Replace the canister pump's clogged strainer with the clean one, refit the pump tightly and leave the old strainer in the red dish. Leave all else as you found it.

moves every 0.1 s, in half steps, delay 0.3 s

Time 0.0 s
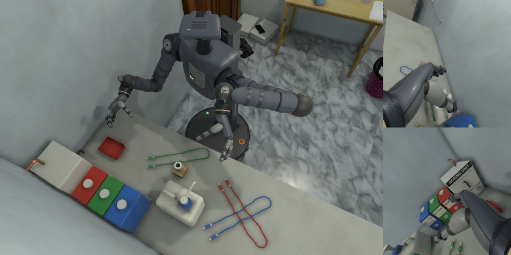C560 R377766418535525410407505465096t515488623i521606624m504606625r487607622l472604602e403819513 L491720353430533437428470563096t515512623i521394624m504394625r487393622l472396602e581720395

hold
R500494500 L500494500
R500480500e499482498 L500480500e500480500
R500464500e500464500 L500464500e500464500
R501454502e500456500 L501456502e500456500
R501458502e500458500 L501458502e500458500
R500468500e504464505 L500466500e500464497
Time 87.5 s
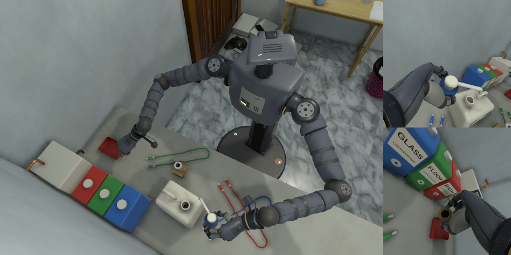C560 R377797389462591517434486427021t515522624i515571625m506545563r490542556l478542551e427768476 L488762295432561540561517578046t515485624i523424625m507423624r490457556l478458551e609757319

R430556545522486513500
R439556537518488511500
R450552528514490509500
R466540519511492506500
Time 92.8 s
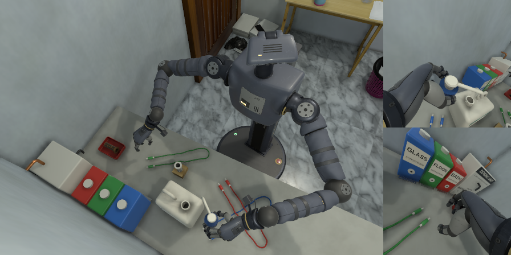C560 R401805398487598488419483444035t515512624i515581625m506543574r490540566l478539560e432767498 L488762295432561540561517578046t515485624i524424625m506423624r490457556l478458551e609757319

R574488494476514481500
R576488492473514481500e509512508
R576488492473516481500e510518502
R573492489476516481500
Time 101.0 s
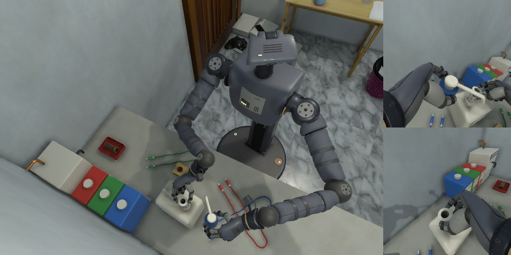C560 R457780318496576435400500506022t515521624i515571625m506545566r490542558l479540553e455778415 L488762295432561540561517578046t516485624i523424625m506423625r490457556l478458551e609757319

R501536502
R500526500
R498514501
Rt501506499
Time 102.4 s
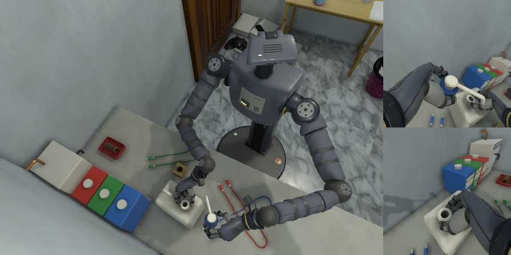C560 R457793319496576435400500506025t515519624i515573625m506545566r490542558l479540553e456784419 L488762295432561540561517578046t516485624i523424625m506423625r490457556l478458551e609757319

R500500500m500500506r500500504l501498503
Ri500502500m500500504r500501503l501499503
R501498502m500500503r500500502l500500502
R501492507501498504500r500500502 Lt503473494
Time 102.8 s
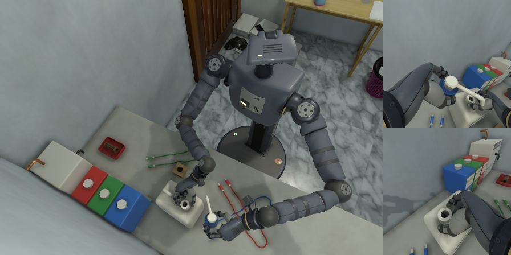C560 R457793319496576435400500506035t515512624i515580625m506544570r490541562l479539556e456784419 L488762295432561540561517578046t514485625i523424625m506423625r490457556l478458551e609757319

R500484516502494509500l500500501
R501474526503490513500r500499501l500500501
R502466533506486519500r500499501
R498466534507484523500l500501501
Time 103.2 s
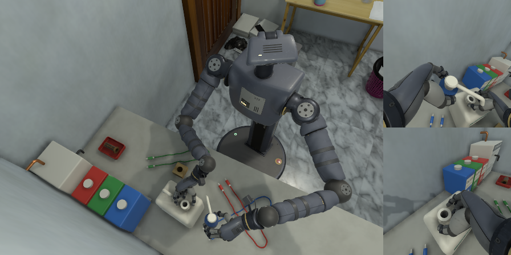C560 R457792320495576435400497505036t515512624i515581625m506544574r490541565l479538558e456784419 L488762295432561540561517578046t514485624i523424625m506423625r490457556l478458551e609757319

R494472532508482527500 L498500501
R491482526508480527500e464480526 L488500508502502499500
R490486522510482526500e464478526 L479500516502506499500
R489488520510482526500 L466500525503510497500
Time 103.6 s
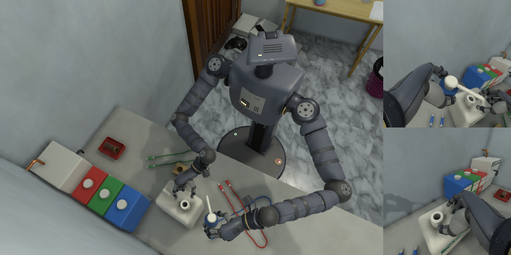C560 R457786326490578438402482494036t515511624i515581625m506544574r490540566l479539559e450782423 L488762295432561540561517578046t515485624i523424625m506423625r490457556l478458551e609757319

R487490519508480527500 L457498530505512496500
R486492517508480527500 L452498534505512496500
R485494519510482526500 L451500535505512496500
R485496516510482526500 L452500534505512496500
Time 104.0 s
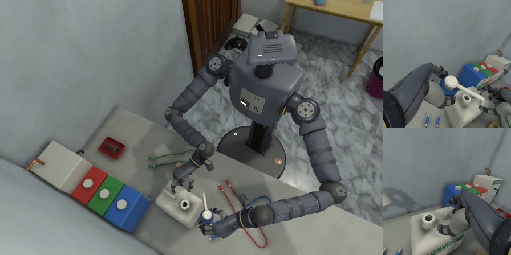C560 R454783331482579441410463478036t515511624i515581625m506544574r490540566l479539559e443778429 L482762299435561545565514575046t515485624i523424625m506423625r490457556l478458551e605758318

R484498512511482528500 L452500534505514496500
R484502509509482529500e475478529 L452500534505514493500
R482504507508480527500e475476532 L452500534503512495500
R481502509510480526500 L452500534505512496500
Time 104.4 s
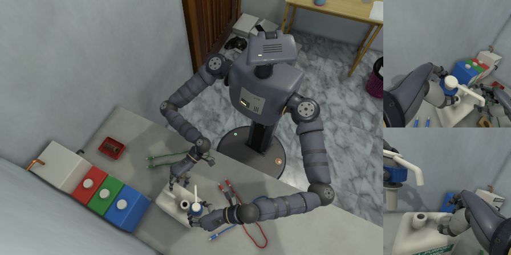C560 R450781335473578444425446461036t515511624i515581625m506544574r490540566l479539560e436773437 L470762308443561554573509567046t515485624i523424625m506423625r490457556l478458551e591758317

R484504509508482525500 L454500532505512496500
R485502508507484523500 L466498525503508497500
R487502506507486520500 L478500517503506497500
R491502505505490514500 L489500509
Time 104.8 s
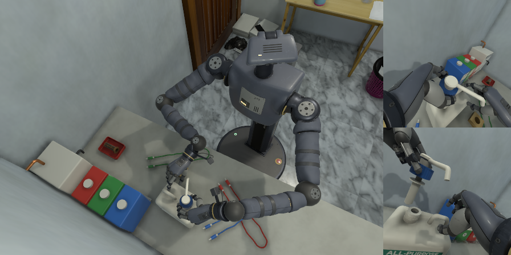C560 R446782337466576445442437449036t515511624i515581625m506544574r490540566l479539560e432770443 L461762314450561561579504561046t515485624i523424625m506423625r490457556l478458551e582758318

R494502502502494509500 L497498503
R498500501501496504500
hold
R500500500
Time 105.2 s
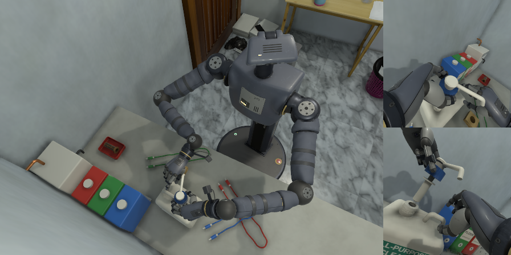C560 R443783338461573445456432441036t515511624i515581625m506544574r490540566l479539560e429767448 L457762318453561564582502558046t515485624i523424625m506423625r490457556l478458551e575757318

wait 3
Ri500502500m500500501
Rt500495501i501508501m499501512r500499505l500499501
Rt500486501i503515501m498510532r499501525l501497513
Rt500480500i505517500m498538547r496526550l499509538
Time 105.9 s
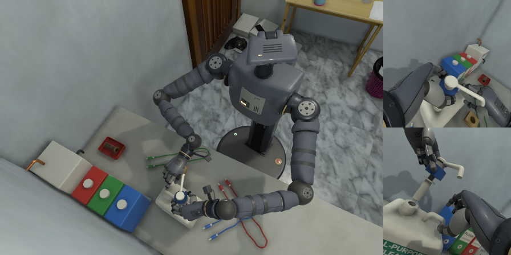C560 R443783338460573444457432441036t515511624i515582625m506544574r490540566l479539560e429767449 L457762318453561564581502558046t515485624i523424625m506423625r490457556l478458551e575757318

Rt500482498i505516498m498559538r496558549l494542547
Rm500545518r498559529l491563529
Rm501526502r501537507l494551506
Rm500511499r501516498l499526494
